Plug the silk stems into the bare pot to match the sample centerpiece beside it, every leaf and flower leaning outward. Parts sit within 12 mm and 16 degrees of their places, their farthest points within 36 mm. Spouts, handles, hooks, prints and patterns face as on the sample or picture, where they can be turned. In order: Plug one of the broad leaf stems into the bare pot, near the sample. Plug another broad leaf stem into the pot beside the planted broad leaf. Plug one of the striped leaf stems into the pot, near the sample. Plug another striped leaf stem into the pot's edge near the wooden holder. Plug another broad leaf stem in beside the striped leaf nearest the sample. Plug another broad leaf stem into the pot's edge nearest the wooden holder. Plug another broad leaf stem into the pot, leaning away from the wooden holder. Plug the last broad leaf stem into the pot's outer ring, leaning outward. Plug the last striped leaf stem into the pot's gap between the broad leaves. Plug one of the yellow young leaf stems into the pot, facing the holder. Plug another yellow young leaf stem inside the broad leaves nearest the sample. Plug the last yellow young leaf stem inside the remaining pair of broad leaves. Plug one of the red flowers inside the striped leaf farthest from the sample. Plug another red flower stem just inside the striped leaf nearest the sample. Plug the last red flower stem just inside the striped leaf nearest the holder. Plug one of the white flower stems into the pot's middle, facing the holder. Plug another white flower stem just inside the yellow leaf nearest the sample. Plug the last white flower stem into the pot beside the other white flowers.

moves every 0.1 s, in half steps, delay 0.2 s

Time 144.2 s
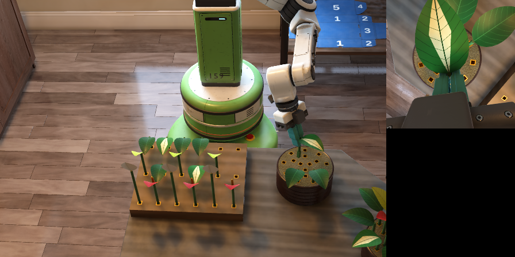C544 R552845575525593472425500434006e559783673

R563510461499480498500
R543514475499486498500
R519518489
R503516498
hold
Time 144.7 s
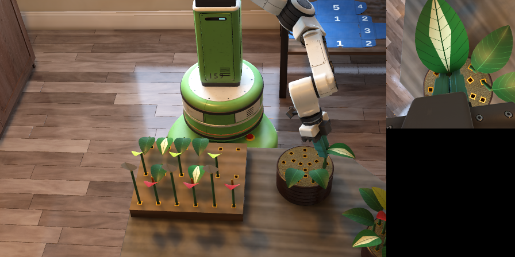C544 R568848565530592476439500420006e556781662

R498502501
hold
hold
R499516498
R497530499
R498530501499498498500
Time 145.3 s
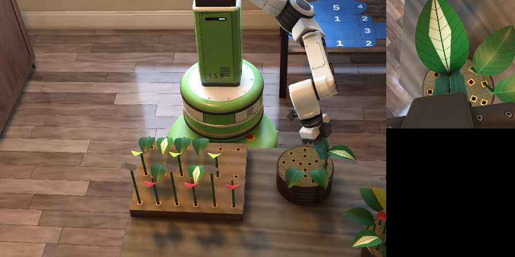C544 R568849565531592476439500421006e556782661

R501522502
R500524500
R500528500
R498532501500496500500e491506489
R498534501501492502500
